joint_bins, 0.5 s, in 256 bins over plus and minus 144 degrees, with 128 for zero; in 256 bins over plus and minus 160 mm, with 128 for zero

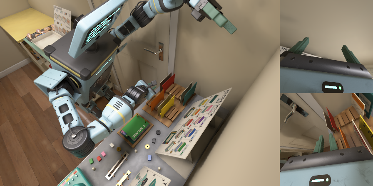R joints 120 36 -93 115 -80 30 15, 457 47 168, 6 84 -54, 87 -32 -39, 18. L joints 155 2 -92 30 113 -50 32, 734 3 587, 77 -54 -34, -32 -78 54, 110. Torso joints 376. Base. Camera 711 -472 811, -36 53 -77, 89 44 -12

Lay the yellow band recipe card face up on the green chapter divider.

124 115 126 124 92 127 145 42 128 128 128 128 128 128 128 255 128 128 128 128
